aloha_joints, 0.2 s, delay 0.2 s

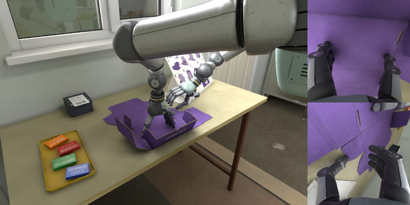R joints 65 51 -103 91 -16 1 57, 590 -153 39, 39 59 -71, 27 66 70, 49, tips 0 -34 144, 23 33 147, 0 32 147, -23 33 147. L joints 78 12 -110 76 -66 -6 53, 529 50 17, 1 0 -100, 21 98 0, 126, tips 0 76 145, 23 -74 146, 0 -74 147, -23 -74 146. Torso joints 769. Base. Camera 35 621 544, 59 -66 -46, -75 -66 -2
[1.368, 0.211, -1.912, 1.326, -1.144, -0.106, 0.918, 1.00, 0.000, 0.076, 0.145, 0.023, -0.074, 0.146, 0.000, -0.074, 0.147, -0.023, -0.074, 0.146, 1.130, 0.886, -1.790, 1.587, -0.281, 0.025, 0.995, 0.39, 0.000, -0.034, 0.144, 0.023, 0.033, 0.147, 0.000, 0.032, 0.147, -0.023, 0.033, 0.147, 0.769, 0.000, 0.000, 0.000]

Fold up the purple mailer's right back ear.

[1.357, 0.194, -1.924, 1.306, -1.144, -0.115, 0.919, 0.92, 0.000, 0.067, 0.148, 0.023, -0.070, 0.148, 0.000, -0.070, 0.148, -0.023, -0.072, 0.147, 1.164, 0.888, -1.772, 1.633, -0.329, -0.002, 1.032, 0.33, 0.000, -0.035, 0.145, 0.023, 0.033, 0.147, 0.000, 0.033, 0.147, -0.023, 0.033, 0.147, 0.767, 0.000, 0.000, 0.000]
